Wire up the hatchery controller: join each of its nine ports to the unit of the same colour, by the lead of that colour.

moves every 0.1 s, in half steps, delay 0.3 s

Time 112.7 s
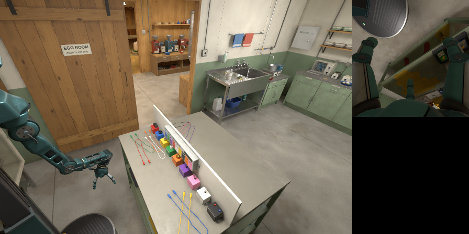C534 R368786445500600500565500576148t500416653i573542653m427542653e340702413

hold
R497498510503500500500t500506500i495497500m505497500
R491498523507500501500t500512500i490494500m510494500
R481494547516502500500t500511500i490494500m510494500
R473488572523504501500t500509500i491495500m509495500
R461484585529504503500t500506500i491495500m509495500
R455478593532506506500t500505500i491495500m509495500
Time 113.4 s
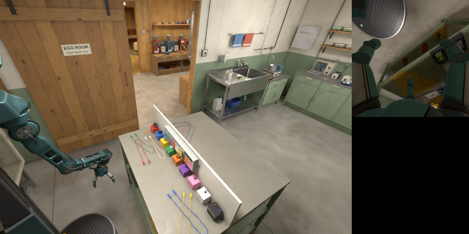C534 R366786451500600506566496575130t500427653i563537653m437537653e339702413

R448474592532506509500t500505500i491495500m509495500
R445470590531506510500t500507500i491495500m509495500
R440464586529506512500t500508500i490494500m510494500
R438460582528506513500t500508500i490494500m510494500
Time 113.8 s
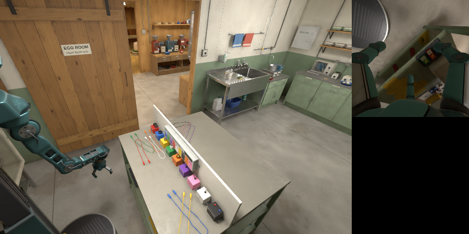C534 R358782468498597524569484571111t500433653i554531653m446531653e337702414

R435456576528506516500t500508500i490494500m510494500
R432454571527504518500t500508500i490494500m510494500
R427450564526504519500t500508500i489494500m511494500
R425446560524506521500t500509500i489494500m511494500
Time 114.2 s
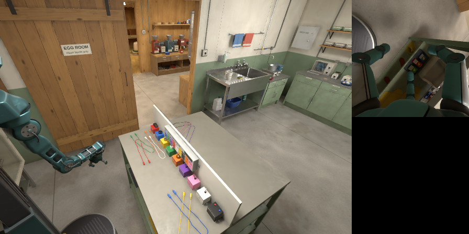C534 R343773488490589545574476563084t500444653i541524653m459524653e335702415

R425442554522506524500t500512500i489493500m511493500
R423440550520504525500t500512500i489493500m511493500
R421438543519502527500t500513499i495497499m505497499
R419436536516502527500t500513499i494497499m506497499
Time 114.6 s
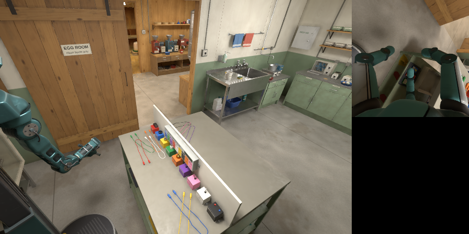C534 R326761501480578560580478556057t500456653i529517653m471517653e332702414

R420434529515502529500t500513500
R420432523514502530500t500503499i495497498m505497498
R419430518512500532500t500513494i480489490m520489490
R420428513510498532500t500504500i500500501m500500501
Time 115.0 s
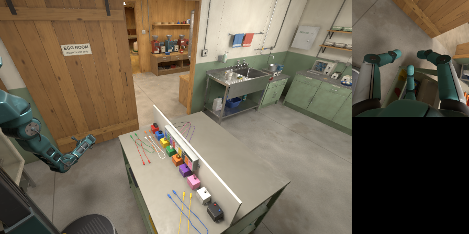C534 R309747510467565569585488552034t500472652i521512652m479512652e330703414

R420426508507498532500t500509497i492495496m508495496
R421424501504496535500t500518492i482490488m518490488
R423422495503496537500t500497501i504502502m496502502
R424422490503494537500t500491505i513507507m487507507
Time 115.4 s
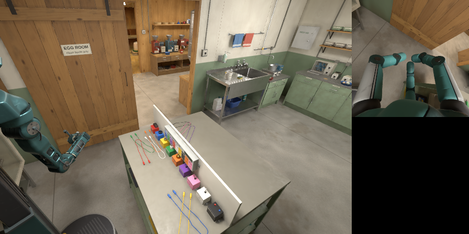C534 R291732513454551573586504551016t500481650i513507649m487507649e328703414

R426422485501494535500
R429422479499492536500
R433424474496490536500
R440428472494490535500
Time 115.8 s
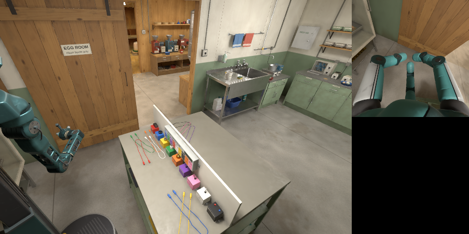C534 R275714510440537571580525554023t500479652i517510652m483510652e326703413

R453442475495492527500
R467460483497492519500
R482478490500496513500
R493490496500498506500
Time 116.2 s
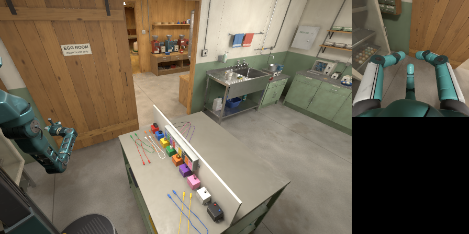C534 R261699505429524566568545557028t500478652i519511653m481511653e325703412

hold
hold
hold
B500500498
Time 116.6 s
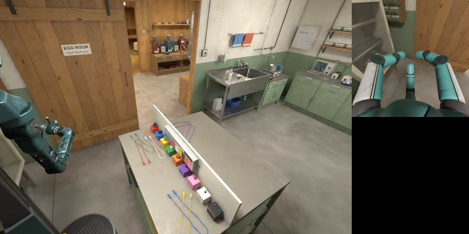C534 R259696503426521564564549559028t500478652i519511653m481511653e324703412

B501500494
B503500489
B504500482
B506500476
R504500501 B507500470
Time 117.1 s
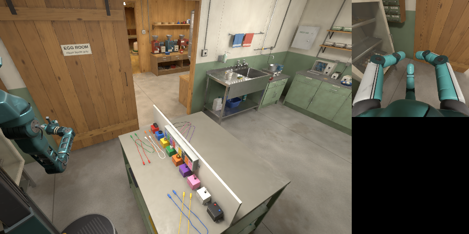C534 R260696504427521565565549558028t500478652i519511653m481511653e325703413

R503500500 B508500466
B509500460
B511500455
B512499449
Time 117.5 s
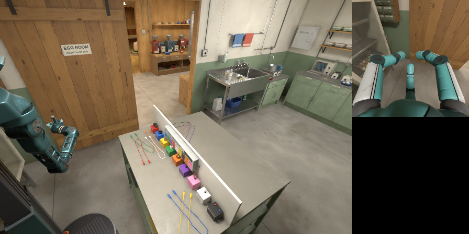C534 R271696510432521570569549553028t500478652i519511653m481511653e330703414

B513499445
R504500501 B514499441
B515499437
B515499433
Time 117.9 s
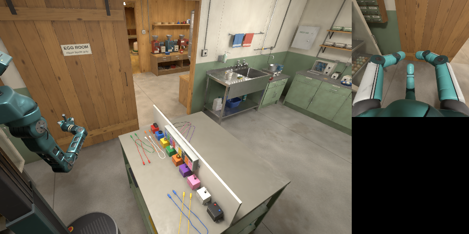C534 R292696517442521579576549543028t500478652i519511653m481511653e337703414

B516499429
B517499426
B518499422
B519498420
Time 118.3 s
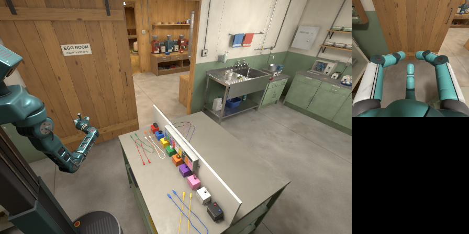C534 R323696524458521588583549528028t500478652i519511653m481511653e348703414

B520498418
B520498417
R501500498 B520498415
B520498413
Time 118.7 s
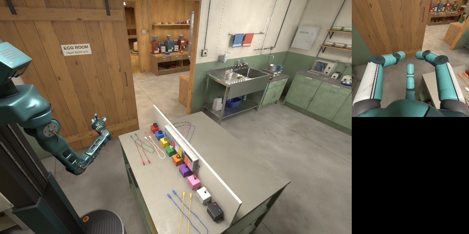C534 R361696523480521596587549508028t500478652i519511653m481511653e360703410

R500500497500502500500 B520498413
B520498412
B521498413
R500498500 B521498413
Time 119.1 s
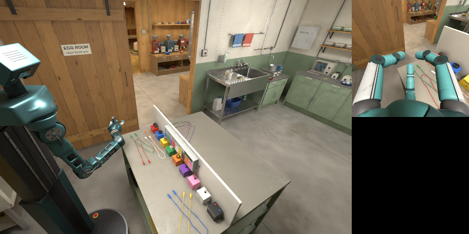C534 R402696512504521598586549486028t500478652i519511653m481511653e372703403

B520498414
B519498415
B519498417
B519498419
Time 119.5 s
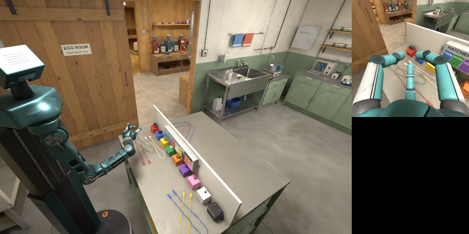C534 R439696491530521593579549463028t500478652i519511653m481511653e382703394

B519498421
B518498424
R500500500 B517498427
B516498431
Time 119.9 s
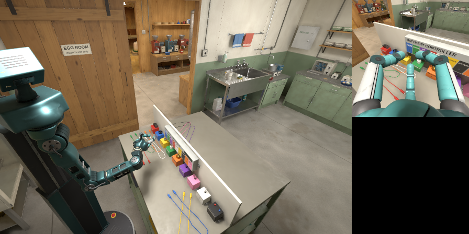C534 R467696462552521583568549445028t500478652i519511653m481511653e388703382

B516498434
B515498438
B513499442
R499500502 B512499447
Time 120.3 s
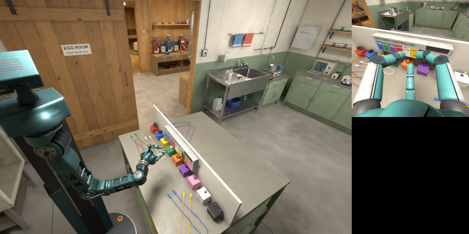C534 R486696432569521570554549432028t500478652i519511653m481511653e392703372

B511499451
B510499455
B509499461
B507499466
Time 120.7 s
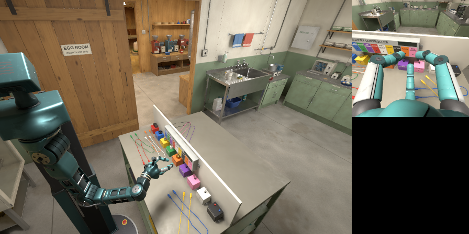C534 R496696407579521557542549424028t500478652i519511653m481511653e393703363

B506499472
B505499477
R500500503500498500500 B504499482
R500500503 B502499488
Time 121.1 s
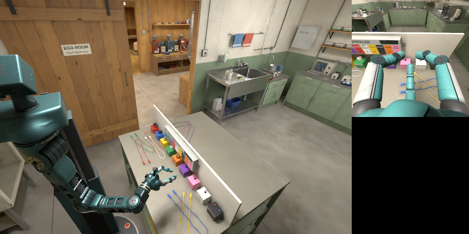C534 R500696389585521548534549420028t500478652i519511653m481511653e392703358

hold
B495499498
B486499499
B473499497
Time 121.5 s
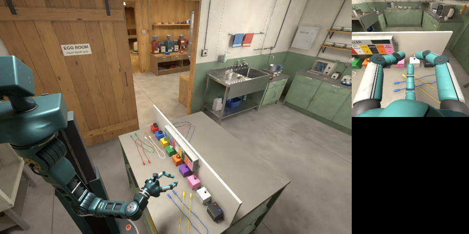C534 R501696383587521545531549418028t500478652i519511653m481511653e393703356

B461499493
B451500490
B444500490
B438501491
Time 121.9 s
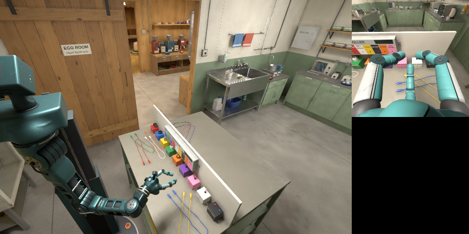C534 R498697390586521547532549419028t500478652i519511653m481511653e388703365

B434501492
B433501493
B435502495
B438502495
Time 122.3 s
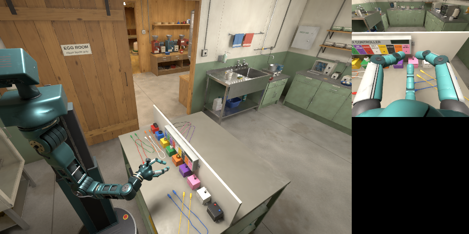C534 R486696412586521546531549419028t500478652i519511653m481511653e376703387

B444502497
B452502499
B463502499
B474502501
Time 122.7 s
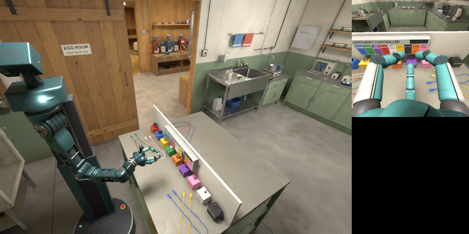C534 R473696436587521545531549418028t500478652i519511653m481511653e364703411

B486502502
hold
hold
hold
